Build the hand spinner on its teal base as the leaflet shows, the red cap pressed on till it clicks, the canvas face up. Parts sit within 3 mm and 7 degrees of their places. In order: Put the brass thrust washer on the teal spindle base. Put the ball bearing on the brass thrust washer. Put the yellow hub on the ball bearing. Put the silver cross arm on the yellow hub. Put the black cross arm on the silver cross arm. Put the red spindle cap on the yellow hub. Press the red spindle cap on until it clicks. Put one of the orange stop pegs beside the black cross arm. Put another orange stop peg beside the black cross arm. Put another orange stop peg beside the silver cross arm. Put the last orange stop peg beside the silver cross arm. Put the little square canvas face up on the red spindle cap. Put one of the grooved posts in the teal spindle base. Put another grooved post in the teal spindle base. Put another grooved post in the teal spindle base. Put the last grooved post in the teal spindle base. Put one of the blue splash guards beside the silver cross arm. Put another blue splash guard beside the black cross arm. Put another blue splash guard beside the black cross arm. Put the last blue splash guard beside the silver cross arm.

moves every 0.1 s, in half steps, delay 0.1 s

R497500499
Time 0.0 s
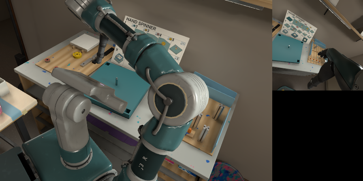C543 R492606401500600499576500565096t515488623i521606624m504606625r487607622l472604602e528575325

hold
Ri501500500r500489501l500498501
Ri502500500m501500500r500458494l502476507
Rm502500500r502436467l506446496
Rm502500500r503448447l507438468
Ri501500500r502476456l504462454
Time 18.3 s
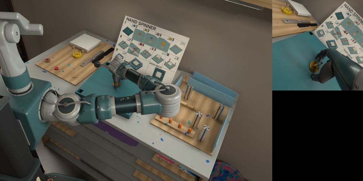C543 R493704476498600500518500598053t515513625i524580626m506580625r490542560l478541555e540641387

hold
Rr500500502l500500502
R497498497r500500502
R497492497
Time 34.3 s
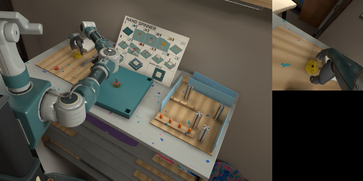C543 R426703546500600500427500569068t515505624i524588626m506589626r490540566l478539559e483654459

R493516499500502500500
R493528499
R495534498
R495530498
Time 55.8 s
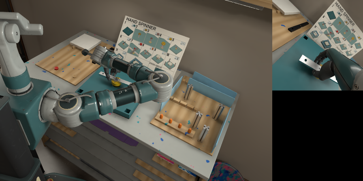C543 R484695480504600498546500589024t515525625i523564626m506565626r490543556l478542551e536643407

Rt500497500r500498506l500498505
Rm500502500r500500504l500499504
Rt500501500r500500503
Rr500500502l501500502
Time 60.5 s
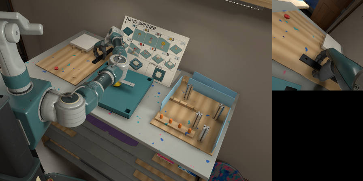C543 R462711545500600500414500552030t515524624i523568625m506568625r490540566l478539560e493660454

Rt500505500m500496500
Rt500505500i500496500m500495500
Rt500505500i500496500m500495500
Rt500506500i500496500m500501500
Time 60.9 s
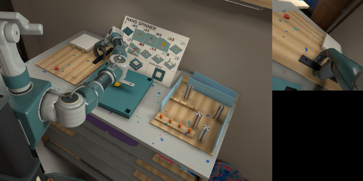C543 R462711545500600500414500552023t515526625i523564625m506564625r490540566l478539560e493660454

Rt500501499i500498500
Rt501513497i499496499m500494498r500500499l501501499
Rt502524492i499490497m499488496r500500497l501500497
Rt504533487i498486494m499484493
Ri498486494r500500497l501500497
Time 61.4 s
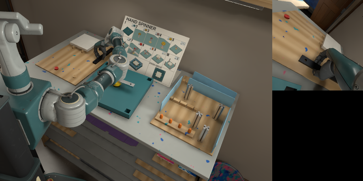C543 R462711545500600500414500552019t515528624i523562625m506563625r490541565l479539559e493660454

R497496497i498485494m499485493r500500497l501500497
R497486497i498485495
R492474491t503531488r500500497l500500498e508484499
R482462475r500501497l500500498e531476486
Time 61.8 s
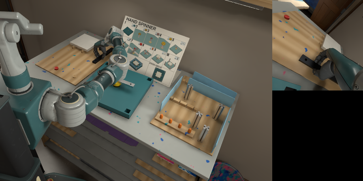C543 R461709545500600499414500552018t515529624i524562625m506562625r490540561l479539555e493659454

R481454452
R483450427m500484493r500501498l500501498
R490446408502498499500
R500450400502496499500
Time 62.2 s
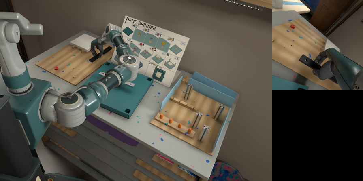C543 R458702536500600500414500552018t515529624i524562625m506563625r490541558l479539553e505654448

R509454396r500501498l500501499
R515460395500496500500e569482428
R520462395502496499500e563482424
R525466397502496499500e559486420
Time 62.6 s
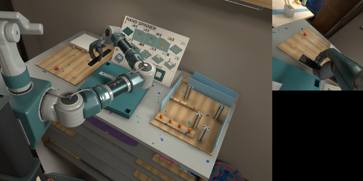C543 R460693514501600501413500550018t515529624i524562625m507563626r490542556l478541551e521650433

R529472396501496497500e552490418
R534470398501496497500
R538476398500496500500
R544478400502496499500
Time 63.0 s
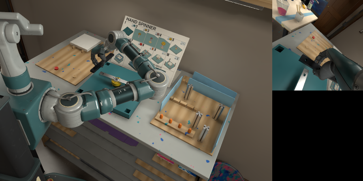C543 R468686490502600503412500547018t515529624i524562625m507563626r490542556l478541551e533648415

R551486403501496497500
R559494406501496497500
R562508427502496499500
R562522457500496500500
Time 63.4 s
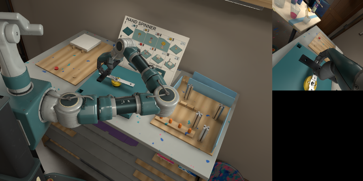C543 R479684470502600505411500545018t515529624i524562625m507563626r490542556l478541551e540649393

R548528485
R527524501499498498500
R511516504
hold
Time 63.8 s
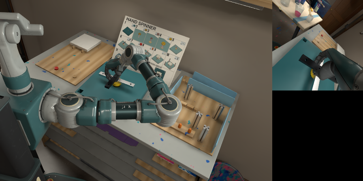C543 R488689468502600505410500543018t515529624i524562625m507563626r490542556l478541551e541651384

hold
hold
R497500499
R497504499501502497500
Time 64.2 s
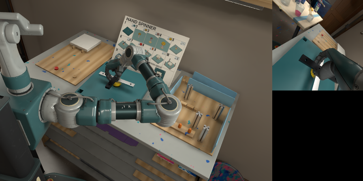C543 R488690468503600505410500543018t515529624i524562625m507563626r490542556l478541551e541651384

R496508500500504496500
R496508500
R497510499501500497500t504530488m499483492r499501500l500501500
R497510499
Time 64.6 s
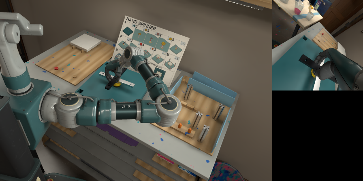C543 R488692468505600505411502545018t515529624i524562625m507563626r490542556l478541551e541651384

R497510497
R497510497
R499510498
R499510498
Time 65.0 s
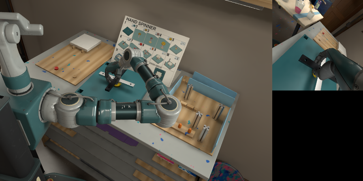C543 R488694468505600505411502545018t515529624i524562625m508562625r490543556l478542551e541651383

R497508499
hold
R497502499
hold
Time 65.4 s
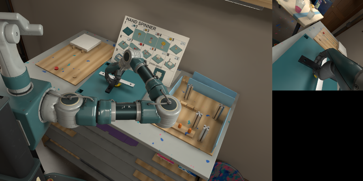C543 R488695468505600505411502545018t515529624i524562625m508562625r490543556l478542551e541652383

hold
R497498499
hold
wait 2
R497498499
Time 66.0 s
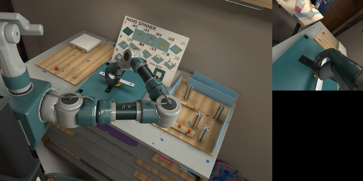C543 R488695468505600505411502545018t515529624i524562625m508562625r490543556l478542551e541652384

hold
hold
Rt505531488i497485494
hold
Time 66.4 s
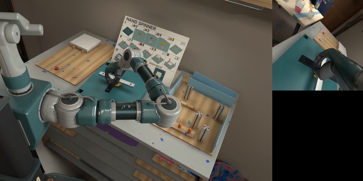C543 R488695468505600505411502545018t515529624i524562625m508562625r490543556l478542551e541652384

R497502499t502518495i498491497m498491496
R498504496t500502500i500499500m500499500
Rt499499500i501501500m500501500
Rt500499500i501502500m501502500
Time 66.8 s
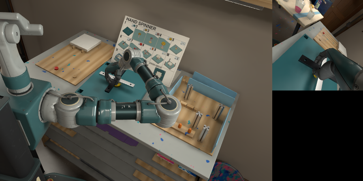C543 R488695468505600505411502545019t516528625i523562625m507562625r490543556l478542551e541652384

Rt500499500i500502500m500502500
Rt500498500i500503500m500502500
Rt500493500i500507500m500507500r500499502l500499501
Rt500495500i500506500m499506500r500499504l501498505
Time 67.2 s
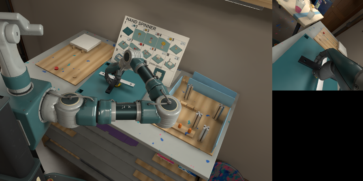C543 R488696468505600505411502545024t515526625i524565625m508565626r490543556l478542551e541652383

Rt500497500l500499503
Rr500499506l501499506
Rt500501500
Rr500499504l501499504
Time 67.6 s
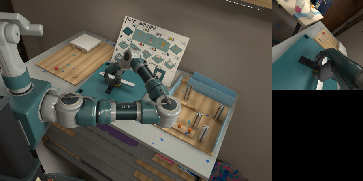C543 R488696468505600505411502545035t515521625i524571625m507571626r490541561l478540555e541652383

Rr500499503
Rr500500502
R497492499r500500501
R497480499
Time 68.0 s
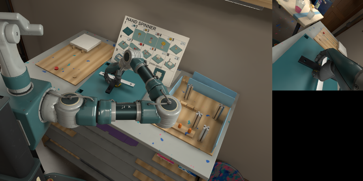C543 R488695468505600505411502545034t515522625i524571625m507571626r490540566l479539559e541652383

R486468504500506500500
R463460514500514500500
R436460528498522501500
R415470540499530503500
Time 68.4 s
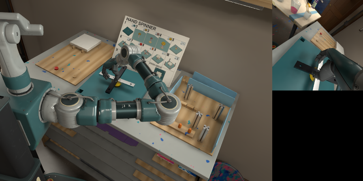C543 R483689470505600505414502551034t515522625i524571625m507571626r490540566l479539559e541651386

R403482547499534503500
R396490548499536503500e475482592
R396496548499538503500
R396498548501538502500
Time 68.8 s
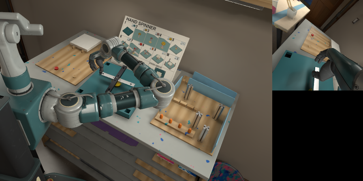C543 R463685480505600502429502570034t515522625i524571625m507571626r490540566l479539559e538648403

R396504548501538502500
R396508548499538503500
R398510547500538504500
R398514547502538504500e419488594
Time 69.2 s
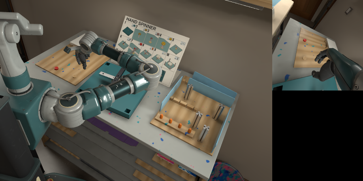C543 R445686489504600500448502585034t515522625i524571625m507571626r490540566l479539559e527646426

R398518547501538502500
R398518547501538502500
R400524546501538502500
R402532545501536502500
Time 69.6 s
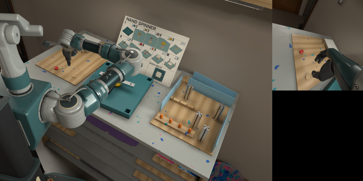C543 R421690501502600499476501597034t515522625i524571625m507571626r490540566l479539559e508644445

R409538542502534504500
R419544535502530504500e406520544
R441548526501522502500
R467542514502512499500
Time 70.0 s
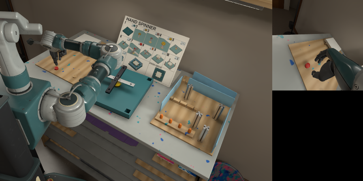C543 R403698509500600499499501600034t515522625i524571625m507571626r490540566l479539559e486648458

R491532504
R499512498
hold
hold
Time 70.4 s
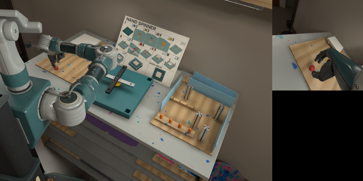C543 R401704511500600500502500600034t515522625i524571625m507571626r490540566l479539559e480651460

hold
R498510496
R499520494498500501500
R499528494
R498528496
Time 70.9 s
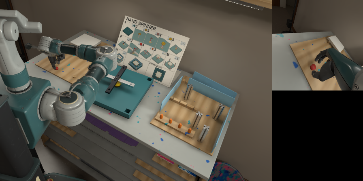C543 R401707510500600499502501600034t515522625i524571625m507571626r490540566l479539559e480652459

R499524498
R499516498
hold
hold
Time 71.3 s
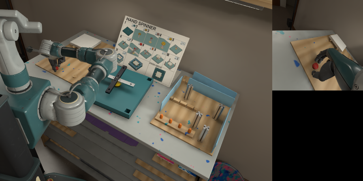C543 R401711510500600499502501600034t515522625i524571625m507571625r490540566l479539559e480655459

R497504499500500500500t500504500i500497500m500497500
Rt500506500i500495500m500495500
Ri500495500m500495500
R499504498t500508499i500494500m500495500
Rt500508499i500494500m500495500
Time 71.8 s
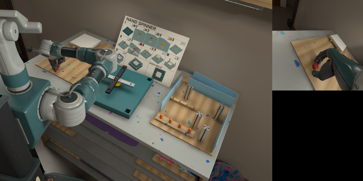C543 R401711510499600499502501600027t515524625i524566625m507566625r490540566l479539559e480655459

Ri500494500m500495500
Rt500505500i499494500m500495500
Rt501502499i499498499m500499499
Rt501507498i499497499m499498499r500500499l500500499
Rt502512497i499495498m499496498r500500497l500500497
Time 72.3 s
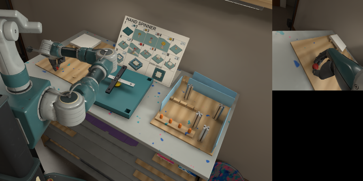C543 R401711510499600499502501600018t514528625i524561626m507562626r490540566l479539559e480655459

R499500498t502513497i499494498l501500497
R501490497t501512497i499493498m500494498r500500497
R508476494500502500500i499492498r500500497l501501498
R528456485500510500500l501501498
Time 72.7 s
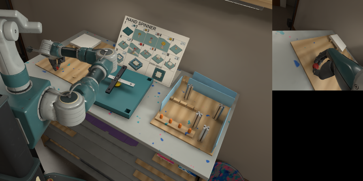C543 R401710510499600499502501600017t515530624i524562626m506562625r490540563l479539556e481655459

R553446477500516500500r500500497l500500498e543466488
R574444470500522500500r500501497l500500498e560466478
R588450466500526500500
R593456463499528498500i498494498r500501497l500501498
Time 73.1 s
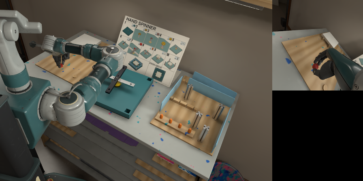C543 R409702507499600500510500599016t515530624i525561626m506562625r490540560l479540554e489649456

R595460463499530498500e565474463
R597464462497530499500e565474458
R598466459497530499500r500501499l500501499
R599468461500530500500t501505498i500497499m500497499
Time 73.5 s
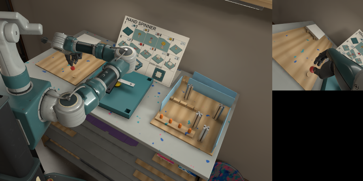C543 R432692498499600500533500594004t515538622i523556624m506558624r490541557l478541552e503644448

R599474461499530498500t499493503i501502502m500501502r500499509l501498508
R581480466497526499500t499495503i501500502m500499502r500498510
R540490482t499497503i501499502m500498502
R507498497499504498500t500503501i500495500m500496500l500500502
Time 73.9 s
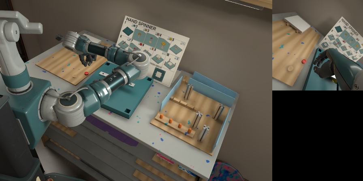C543 R452686491499600500552501585005t515537624i524556626m506557625r490540563l479539557e516643438

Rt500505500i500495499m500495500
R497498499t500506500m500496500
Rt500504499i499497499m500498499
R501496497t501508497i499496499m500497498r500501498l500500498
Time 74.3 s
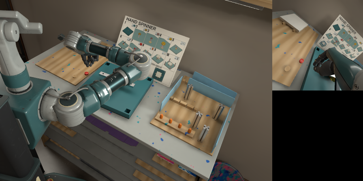C543 R453686491499600500553501585000t515540625i524551625m506552625r490540566l479539559e517643437

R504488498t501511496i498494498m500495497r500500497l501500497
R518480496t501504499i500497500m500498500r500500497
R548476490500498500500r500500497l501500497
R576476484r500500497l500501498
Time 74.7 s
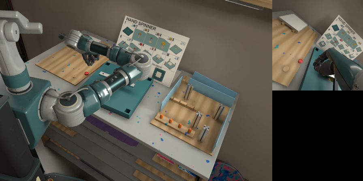C543 R455684490499600499553501585000t515542624i524550625m506551625r490540564l479539557e518642436

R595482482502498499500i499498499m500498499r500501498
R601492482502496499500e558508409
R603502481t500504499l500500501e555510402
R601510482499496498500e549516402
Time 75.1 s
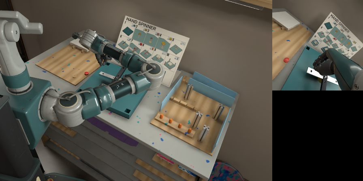C543 R471680488499600500552500585000t515542624i524550625m506551625r490541561l479540555e530643420

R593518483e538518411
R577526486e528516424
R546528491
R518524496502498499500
